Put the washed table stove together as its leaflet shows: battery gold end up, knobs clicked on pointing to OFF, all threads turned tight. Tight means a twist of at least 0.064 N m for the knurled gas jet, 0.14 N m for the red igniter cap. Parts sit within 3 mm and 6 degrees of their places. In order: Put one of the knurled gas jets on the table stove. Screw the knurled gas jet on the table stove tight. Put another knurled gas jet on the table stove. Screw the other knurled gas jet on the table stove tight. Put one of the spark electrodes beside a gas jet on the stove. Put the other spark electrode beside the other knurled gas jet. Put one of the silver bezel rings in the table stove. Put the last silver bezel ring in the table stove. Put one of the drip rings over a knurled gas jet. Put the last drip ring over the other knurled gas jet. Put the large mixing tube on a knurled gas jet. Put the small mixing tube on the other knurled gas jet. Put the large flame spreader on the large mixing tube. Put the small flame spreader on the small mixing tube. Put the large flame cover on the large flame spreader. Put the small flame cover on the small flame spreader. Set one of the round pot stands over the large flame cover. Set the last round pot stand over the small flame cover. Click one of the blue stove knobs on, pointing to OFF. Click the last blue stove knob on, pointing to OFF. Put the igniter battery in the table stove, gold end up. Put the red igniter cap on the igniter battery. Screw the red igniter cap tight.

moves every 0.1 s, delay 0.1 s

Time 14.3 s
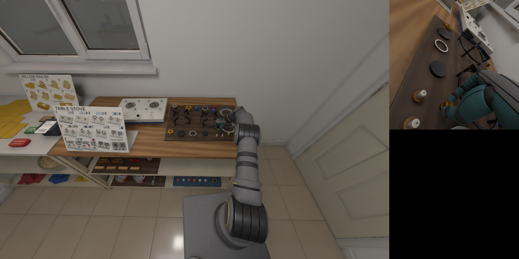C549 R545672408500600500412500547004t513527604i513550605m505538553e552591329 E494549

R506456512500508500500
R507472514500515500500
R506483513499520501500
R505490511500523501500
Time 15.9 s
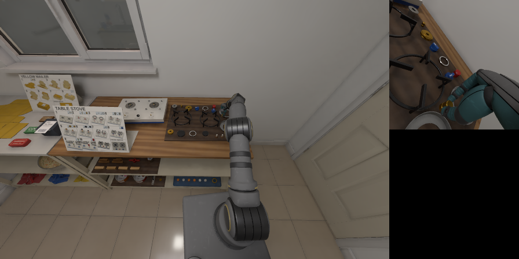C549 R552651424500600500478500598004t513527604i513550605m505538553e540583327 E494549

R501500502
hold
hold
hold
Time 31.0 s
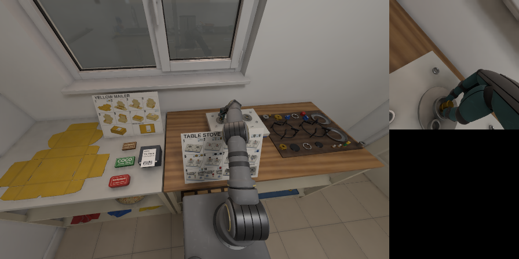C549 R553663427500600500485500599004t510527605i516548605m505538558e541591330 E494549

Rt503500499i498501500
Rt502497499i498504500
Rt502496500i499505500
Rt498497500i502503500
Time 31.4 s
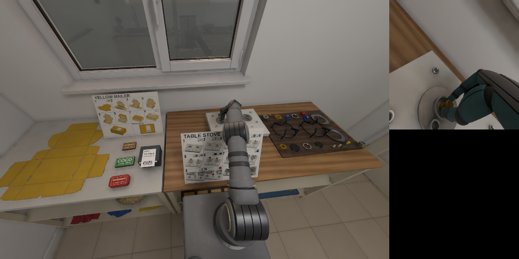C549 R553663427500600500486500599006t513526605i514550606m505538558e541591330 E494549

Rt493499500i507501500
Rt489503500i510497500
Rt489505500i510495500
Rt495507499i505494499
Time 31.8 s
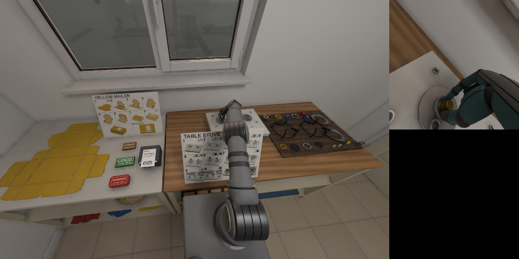C549 R553663427500600500486500599009t508523604i519553606m505538558e541591330 E494549

Rt502509499i498491498
Rt508512498i494488496
Rt509511498i494488496
Rt510507499i496493498
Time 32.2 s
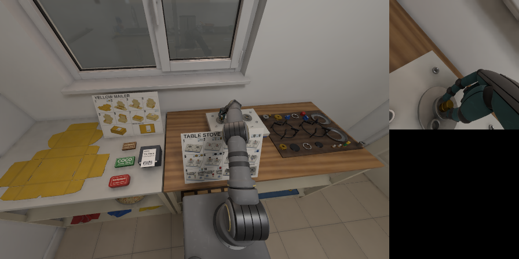C549 R553663427500600500486500599000t504530604i522545605m505538558e541591330 E494549

Ri496493497
Rt510508498
Rt510509497i496492496
Rt510510497
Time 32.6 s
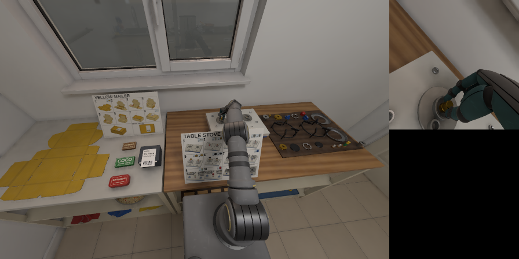C549 R553663427500600500486500599000t506529605i520546605m505538558e541591330 E494549

Rt510511496
Rt510512496i498490496
Ri498489496
hold
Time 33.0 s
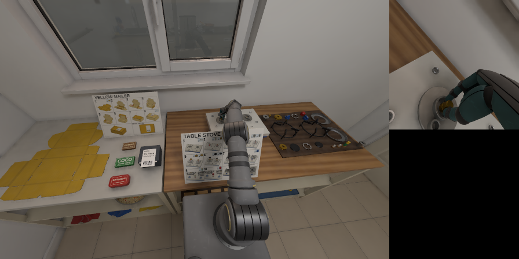C549 R553663427500600500485500599003t510527605i517548606m505538558e541591330 E494549

Rt503498500i497503500
Rt502496499i498505499
Rt500496499i500505499
Rt495498500i505503500
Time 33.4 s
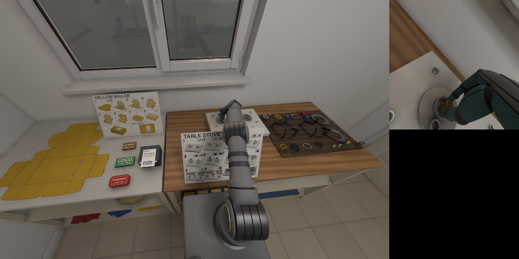C549 R553663427500600500485500599007t514525605i513551606m505538558e541591330 E494549

Rt490501500i509499500
Rt488505500i510495500
Rt492506500i507494500
Rt499508499i501492499
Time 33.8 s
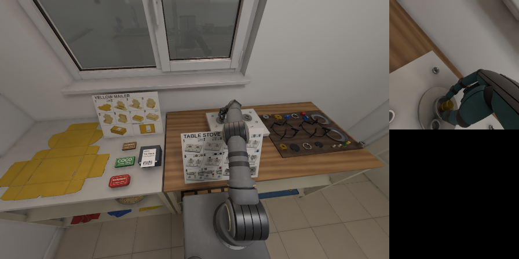C549 R553663427500600500486500599008t505524604i521552605m505538558e541591330 E494549

Rt506511499i496490498
Rt510512498i494488496
Rt511507499i496492497
Rt510506499i496493497
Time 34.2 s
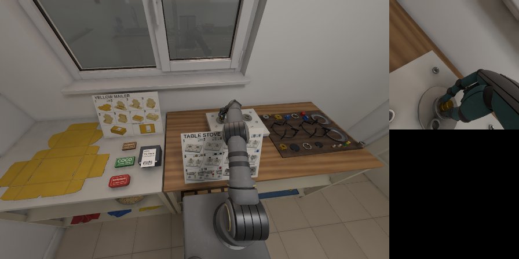C549 R553663427500600500486500599000t504531604i522545605m505538558e541591330 E494549

hold
Rt510509497i496492496
Ri496492496
Rt510511496i496491496
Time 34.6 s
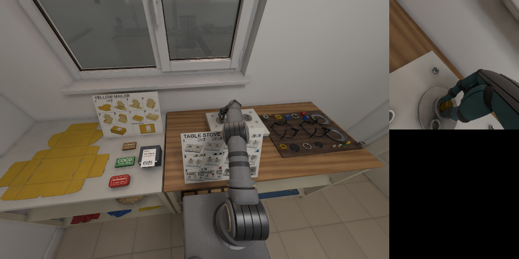C549 R553663427500600500485500599001t506529605i520546605m505538558e541591330 E494549

hold
hold
Rt507513496
Rt503500500i498501500
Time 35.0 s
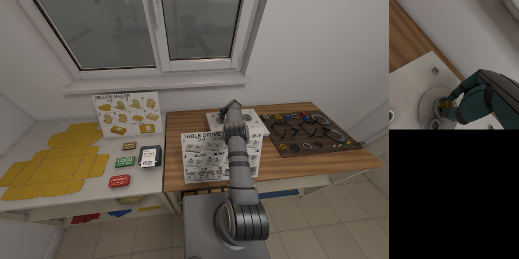C549 R553663427500600500485500599004t511527605i515549605m505538558e541591330 E494549

Rt503496500i498505500
Rt502496499
Rt498497499i503503499
Rt492500500i507500500
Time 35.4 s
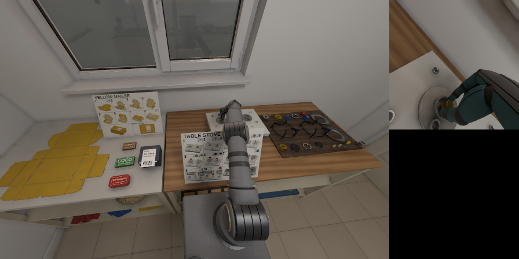C549 R553663427500600500485500599007t514525605i513551606m505538558e541591330 E494549

Rt489503500i511497500
Rt489506500i509495500
Rt496507499i504493499
Rt504510499i498491498
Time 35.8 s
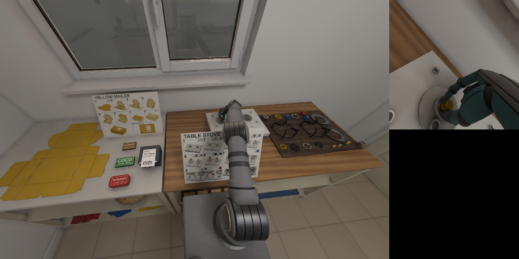C549 R553663427500600500486500599006t504525604i523551605m505538558e541591330 E494549

Rt509512498i494488496
Rt511508499i495491497
hold
Ri496493497
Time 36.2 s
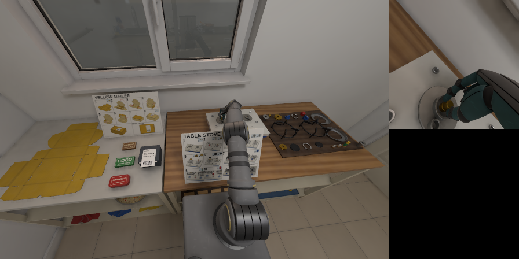C549 R553663427500600500486500599000t505530604i522544604m505538558e541591330 E494549

Rt510508498
Rt510509497i496492496
Rt510510496i496491496
Rt510511496i496491496
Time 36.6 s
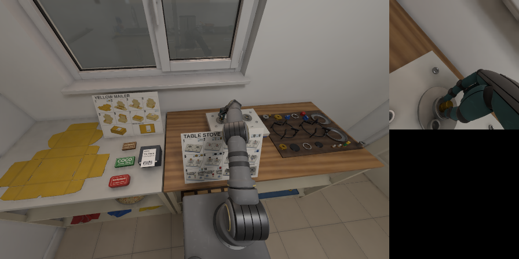C549 R553663427500600500485500599001t507528605i520546605m505538558e541591330 E494549

Rt509512496
hold
Rt503500500i497501500
Rt502498499i498504500
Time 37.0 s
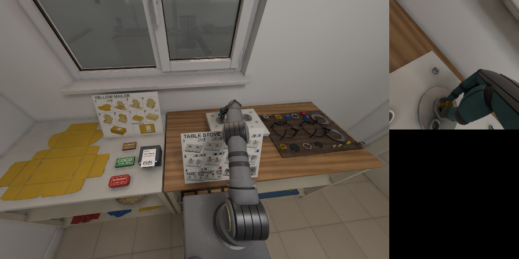C549 R553663427500600500485500599004t512527605i515548605m505538558e541591330 E494549

Rt502496500i498505500
Rt499497500i501504500
Rt494499500i505502500
Rt490502500i510498500
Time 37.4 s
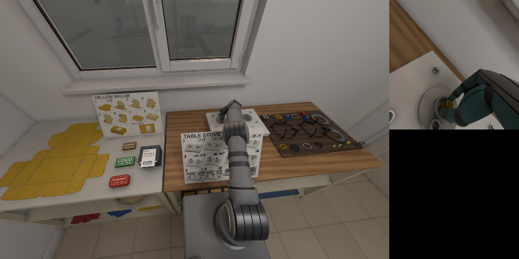C549 R553663427500600500486500599009t514524605i513553605m505538558e541591330 E494549

Rt489505500i511495500
Rt493506500i506494500
Rt501509499i500492498
Rt507511498i494488497
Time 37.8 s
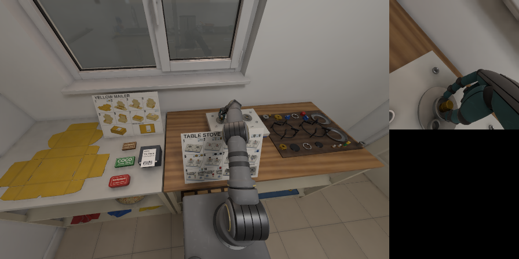C549 R553663427500600500486500599005t503527605i525550606m505538558e541591330 E494549

Rt510512498i494488496
Rt510507499i496492498
hold
Rt510508498i496493497
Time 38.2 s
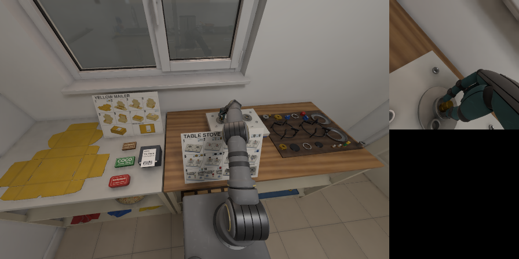C549 R553663427500600500486500599000t505530605i521545605m505538558e541591330 E494549

Rt510509497i496492496
Rt510510496i496492495
Rt510511496i496491495
hold
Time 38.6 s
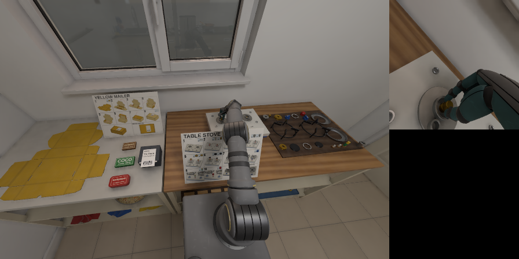C549 R553663427500600500485500599002t507528605i519547605m505538558e541591330 E494549

Rt509513496
Ri500489496
Rt503499499i499502500
Rt501496499i499505500
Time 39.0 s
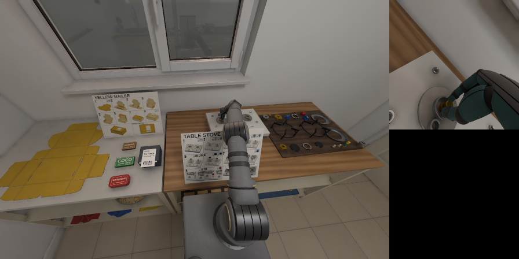C549 R553663427500600500486500599004t513527605i514549605m505538558e541591330 E494549

Ri500505500
Rt496497500i504503500
Rt491501500i508499500
Rt489504500i511496500
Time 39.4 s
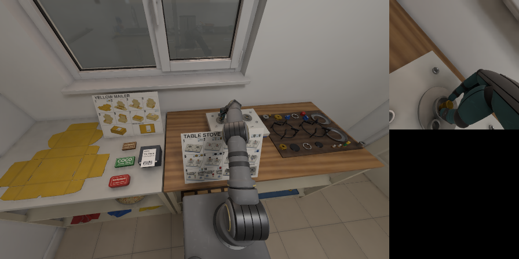C549 R553663427500600500486500599010t513523604i514554605m505538558e541591330 E494549

Rt491506500i508494500
Rt498507500i503493499
Rt505510499i497490498
Rt509512498i494488496
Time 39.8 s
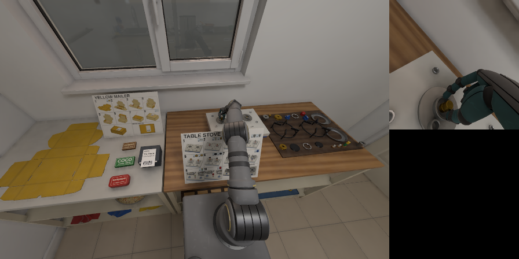C549 R553663427500600500486500599003t502528604i524548605m505538558e541591330 E494549

Rt511508499i495491497
Ri496493497
Rt510508498i496493497
hold
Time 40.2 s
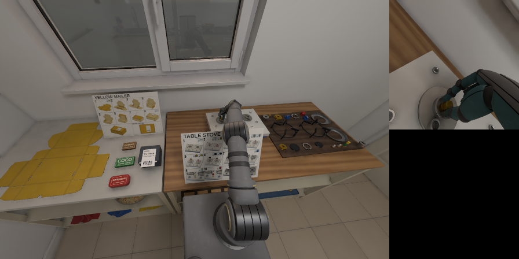C549 R553663427500600500486500599000t505530605i522544605m505538558e541591330 E494549

Rt510510497i496492496
Rt510511496i496491496
hold
Ri497490496
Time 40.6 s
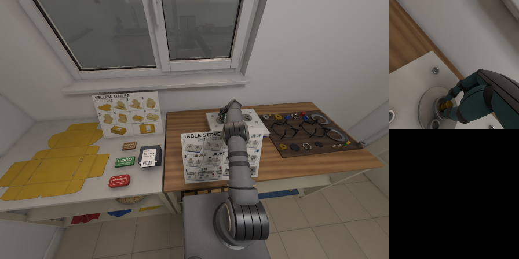C549 R553663427500600500485500599002t508528605i518547605m505538558e541591330 E494549

hold
Rt504500500i498502500
Rt503497500i499504500
Rt501496499i499505499
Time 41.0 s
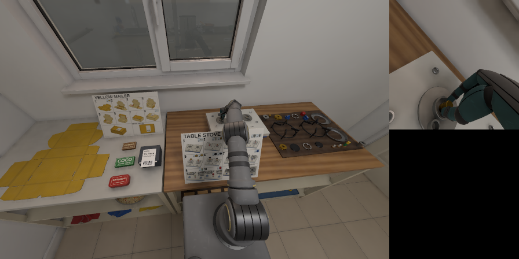C549 R553663427500600500485500599005t513526605i514549606m505538558e541591330 E494549

Rt498497499i502503499
Rt493499499i506501500
Rt489503500i510498501
Rt489505500i510495500
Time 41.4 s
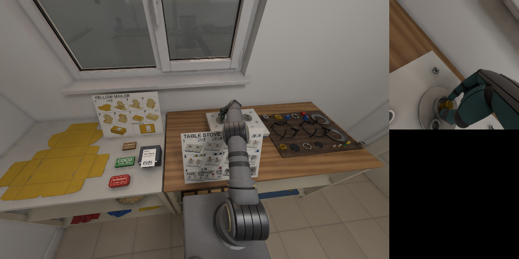C549 R553663427500600500486500599010t512523604i515553605m505538558e541591330 E494549

Rt494507500i505494499
Rt503509499i499491498
Rt508512499i494488497
Rt510511498i494488497
